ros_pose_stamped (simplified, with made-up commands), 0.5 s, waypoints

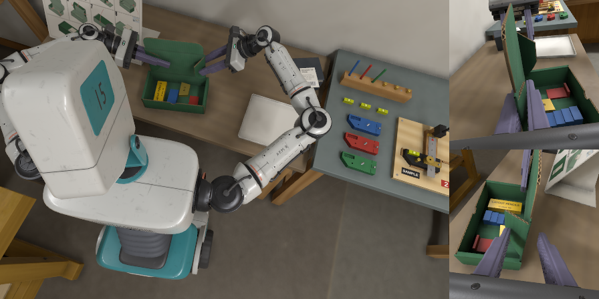R 526 -97 131, -3 77 -64, 100 4 0, 45. L 518 38 128, 4 -94 -34, -100 -4 0, 9. Base. Camera -96 -227 929, 37 1 -93, 15 -99 5
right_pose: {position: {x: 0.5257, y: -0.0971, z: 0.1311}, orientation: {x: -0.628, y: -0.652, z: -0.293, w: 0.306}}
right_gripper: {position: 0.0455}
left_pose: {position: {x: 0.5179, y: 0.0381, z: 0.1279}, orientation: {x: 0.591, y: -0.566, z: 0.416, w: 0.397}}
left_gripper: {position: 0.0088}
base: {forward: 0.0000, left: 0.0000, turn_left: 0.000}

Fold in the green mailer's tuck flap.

right_pose: {position: {x: 0.5653, y: -0.1164, z: 0.1921}, orientation: {x: -0.628, y: -0.653, z: -0.293, w: 0.306}}
left_pose: {position: {x: 0.5170, y: 0.0379, z: 0.1280}, orientation: {x: 0.590, y: -0.567, z: 0.415, w: 0.398}}
left_gripper: {position: 0.0000}
